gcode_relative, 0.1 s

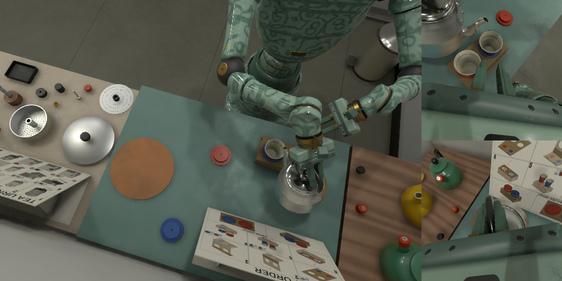R 700 -40 251, 73 32 -61, 40 -92 -1, 11. L 511 3 181, 21 -68 -70, -96 -29 0, 19. Base. Camera 862 -373 1019, -34 3 -94, -3 100 5

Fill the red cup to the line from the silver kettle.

T1 G91 G1 X0.0 Y0.0 Z0.0 A0.0 B0.0 C0.0 S0.0
T2 G91 G1 X-0.8 Y0.4 Z1.0
